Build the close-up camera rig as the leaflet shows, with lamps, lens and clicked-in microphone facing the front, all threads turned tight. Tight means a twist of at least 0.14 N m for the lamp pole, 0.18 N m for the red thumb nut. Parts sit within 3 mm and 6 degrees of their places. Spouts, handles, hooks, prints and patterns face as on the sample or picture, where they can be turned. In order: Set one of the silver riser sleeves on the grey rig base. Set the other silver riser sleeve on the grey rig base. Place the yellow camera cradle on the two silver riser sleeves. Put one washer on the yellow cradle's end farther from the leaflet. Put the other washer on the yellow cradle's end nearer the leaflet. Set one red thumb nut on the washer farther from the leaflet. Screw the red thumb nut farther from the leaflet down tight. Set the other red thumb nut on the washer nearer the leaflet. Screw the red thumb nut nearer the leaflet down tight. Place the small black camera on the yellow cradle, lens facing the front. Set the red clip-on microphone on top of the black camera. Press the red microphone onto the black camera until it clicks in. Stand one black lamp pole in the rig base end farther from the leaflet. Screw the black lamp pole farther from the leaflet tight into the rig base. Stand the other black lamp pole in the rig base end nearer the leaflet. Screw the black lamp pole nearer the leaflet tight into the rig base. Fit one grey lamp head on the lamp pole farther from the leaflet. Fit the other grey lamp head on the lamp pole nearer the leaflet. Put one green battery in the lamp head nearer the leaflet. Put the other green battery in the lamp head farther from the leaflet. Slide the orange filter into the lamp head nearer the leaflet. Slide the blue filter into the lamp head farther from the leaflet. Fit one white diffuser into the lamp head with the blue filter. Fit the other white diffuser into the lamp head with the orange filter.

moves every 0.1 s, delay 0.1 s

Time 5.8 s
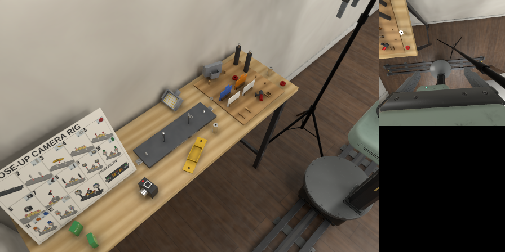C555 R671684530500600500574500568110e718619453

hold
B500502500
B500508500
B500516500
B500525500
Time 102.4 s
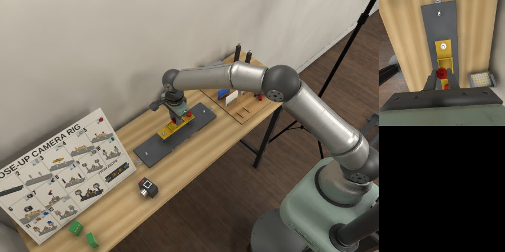C555 R484738417501600500426500568025e560646382

R473512484500482501500
R487517492500492500500
R496512498500497500500
R499504500
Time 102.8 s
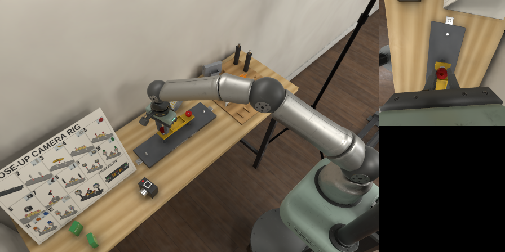C555 R476744413500600500415500553025e555654382

hold
hold
hold
R500502501
R500504501
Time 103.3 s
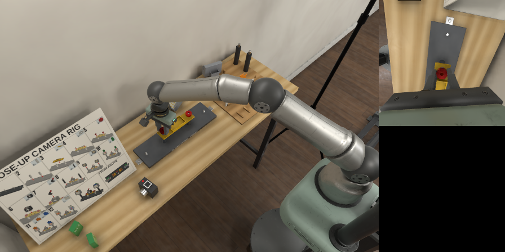C555 R476744413500600500415500553025e555654382

R500505501
R501505500
R501505500
R500504500
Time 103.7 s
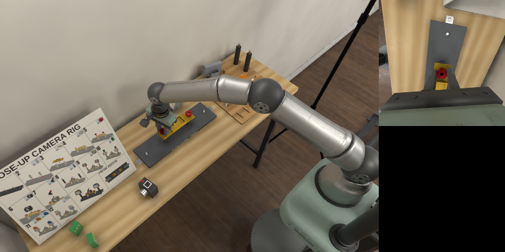C555 R476746413500600500415500553025e555654383

R500504500
hold
R500500500
hold
hold
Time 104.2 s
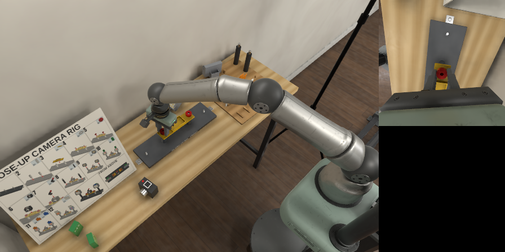C555 R476746413500600500415500553025e555654383

hold
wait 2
R500500500500524500500
R500501500500549500500
R500501500500557500500
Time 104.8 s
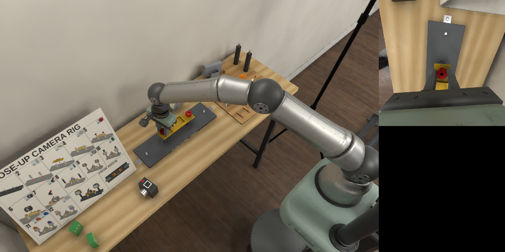C555 R476746413500600500432500573025e554655381

R500501500500557500500
R500501500500557500500
R500501500500557500500
R500501500500557500500
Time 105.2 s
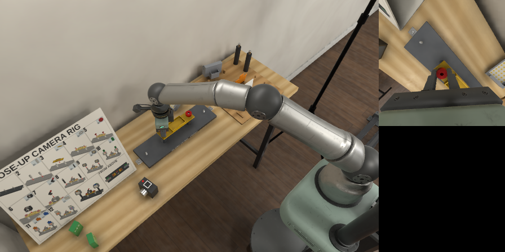C555 R476746413500600500512500599025e552655376

R500501500500557500500e494504485
R500501500500558500500
R500500500500558500500
R500500500500557500500
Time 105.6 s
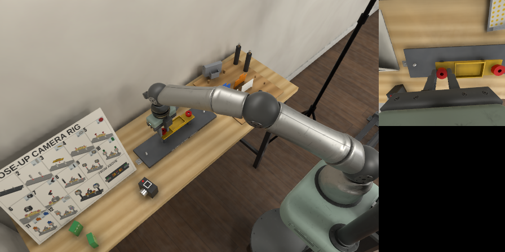C555 R476746413500600500585500553025e550657370

R500500500500557500500
R500500500500557500500
R500500500500557499500
R500500501500557499500
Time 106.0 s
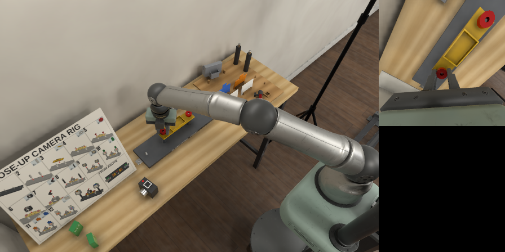C555 R476746413500600500595500469025e548660366

R500500501501557500500e494509488
R500500501501557500500
R500500501501558499500
R500500501500558500500
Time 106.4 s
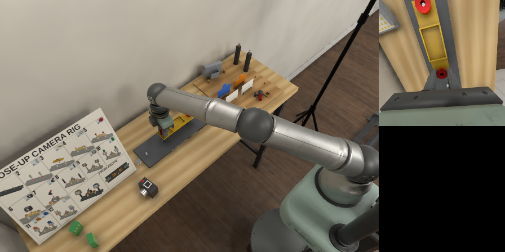C555 R476746413500600500537500407025e546663361

R500500501500553500500
R500500501500532500500
R500500500500511500500
hold
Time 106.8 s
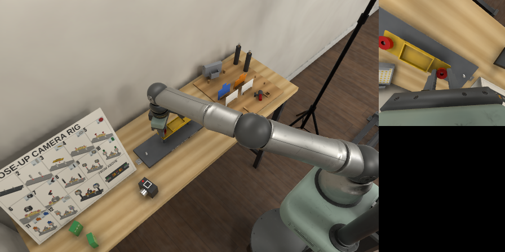C555 R476746413500600500476500403025e545665360

hold
R500500500500500500510
hold
hold
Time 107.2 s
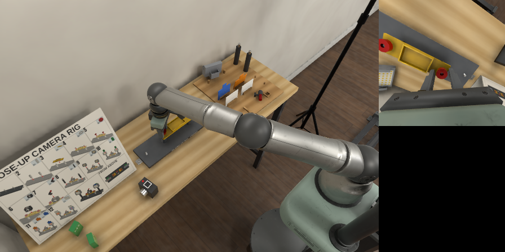C555 R476746413500600500475500403035e545665360

hold
R500500500500496500500
R500501500500477500500
R500500500500457500500
R500500500500449500500e502496505
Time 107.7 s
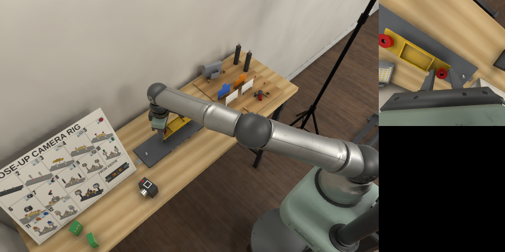C555 R476746413500600500500500400035e546663361

R500500499500447500500
R500500499500446500500
R501499500500446500500
R501500500500447500500
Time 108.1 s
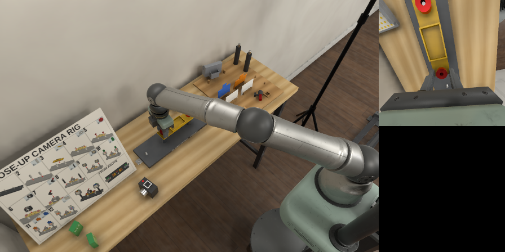C555 R476746413500600500573500431035e547661364

R500501500500447500500
R500500501500446500500
R500499500500446500500
R500500499500447500500e503496507
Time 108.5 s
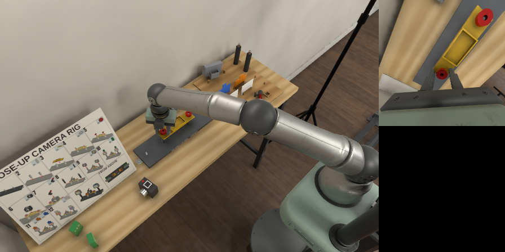C555 R476746413500600501600500507035e549658369

R500500500500447500500
R501500500500446500500
R501500501500447500500
R500500500500447500500
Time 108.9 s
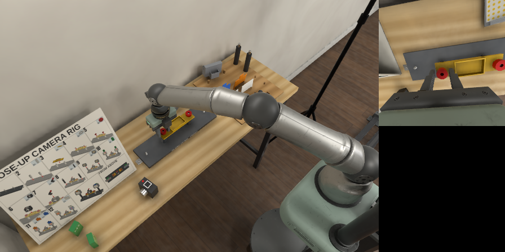C555 R476746413500600500563500578035e551656373

R500500500500447500500
R500500500500446499500
R500500501500446499500
R500500501500447500500e503499509
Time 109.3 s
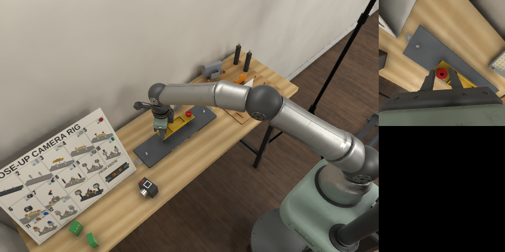C555 R476746413500600500486500599035e553655379

R500499500500447500500
R500500499500447500500
R500501501499447500500
R500500501500446500500
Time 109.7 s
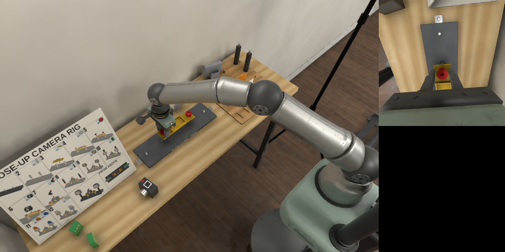C555 R476746413500600500418500557035e555655383

R499500500500446500500
R499500500500447500500
R500500500500447500500
R500500500500447500500
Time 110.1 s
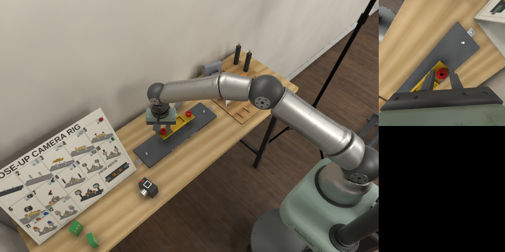C555 R476746413500600500402500479035e557655389

R500500500500450500478e502502508
R500500500500469500500
hold
hold
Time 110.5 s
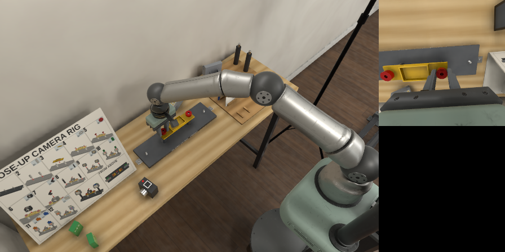C555 R476746413500600500430500428027e558656391

hold
hold
R500500500500523500500
R501500500500546500500
R501500500500553500500
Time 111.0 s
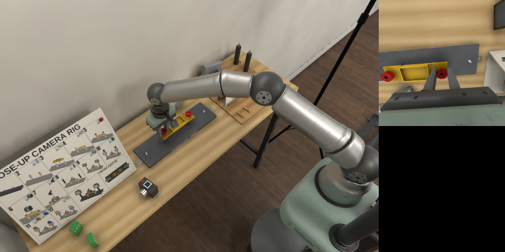C555 R476746413500600500415500447027e557656389

R501500500500553500500
R501500500500554500500
R500500500500554500500
R500500500500553500500
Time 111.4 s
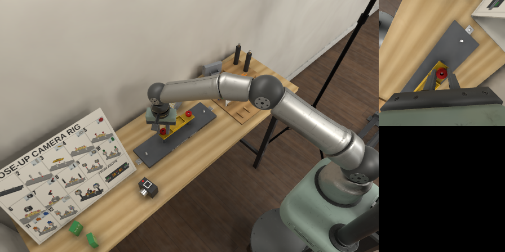C555 R476746413500600500404500526026e555655385

R500500500500553500500e495499485
R500500500500554500500
R500500500501554500500
R500500500500554500500
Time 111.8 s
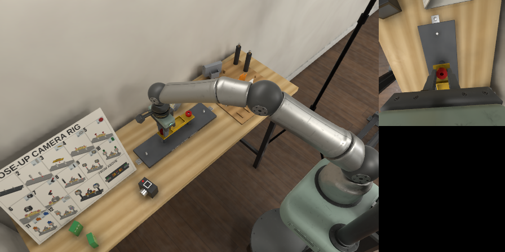C555 R476746413500600500454500589026e553655379

R500500500500553500500
R500500500500553500500
R500500500500554500500
R500500500500554500500
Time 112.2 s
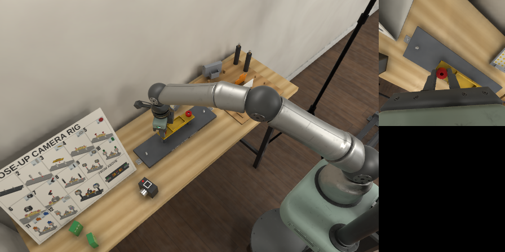C555 R476746413500600500533500594026e552655374

R499500500500553500500
R499500500500553499500
R499500500500553500500e494507487
R500500500500554500500
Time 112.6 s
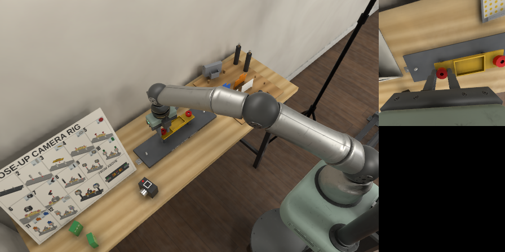C555 R476746413500600500592500540026e549658369

R500500500501554500500
R500500500501553500500
R500500500500553500500
R500500500500553500500
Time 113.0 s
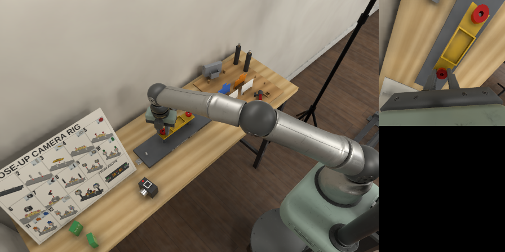C555 R476746413500600500591500460025e548660365

R500500500500553500500
R499500500500554500500
R499500500500554500500e495509490
R500500501500553500500
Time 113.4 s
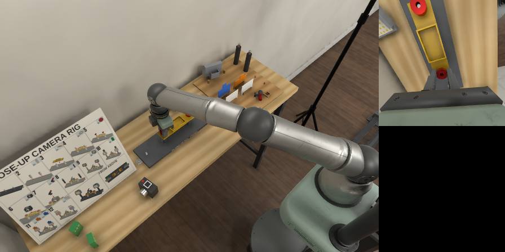C555 R476746413500600500533500405025e546663361

R500500501500549500500
R500500501500531500500
hold
hold
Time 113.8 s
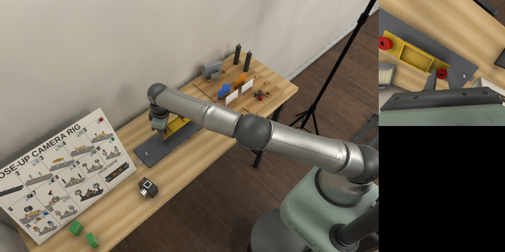C555 R476746413500600500475500403025e545665359

hold
R499500500500500500510
hold
hold
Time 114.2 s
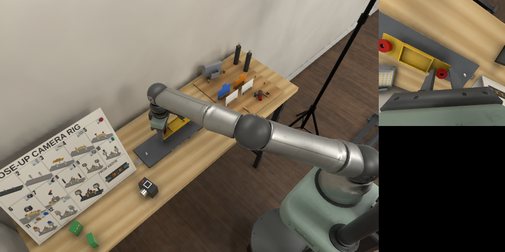C555 R475746413500600500475500403035e545665359

R501501500
R501501500500487500500
R500500500500466500500
R500499500500451500500
R500499500500447500500e503494506
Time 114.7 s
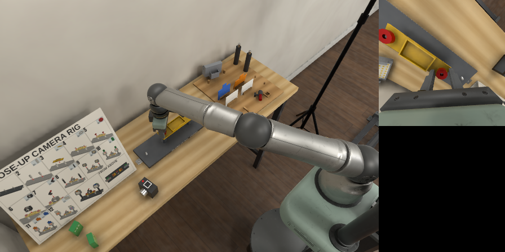C555 R476746413500600500509500400035e546663361

R500500499500447500500
R500501499500447500500
R501500500500446500500
R501500500500446500500
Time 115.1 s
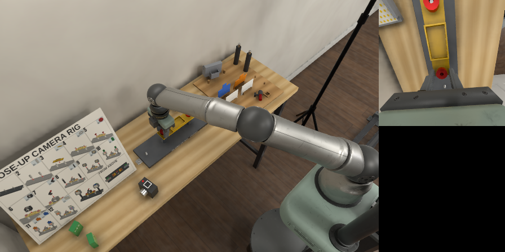C555 R476746413500600500579500439035e547660365

R500500500500447500500
R500499500500447500500e503496508
R500499500500447500500
R500500500500447500500
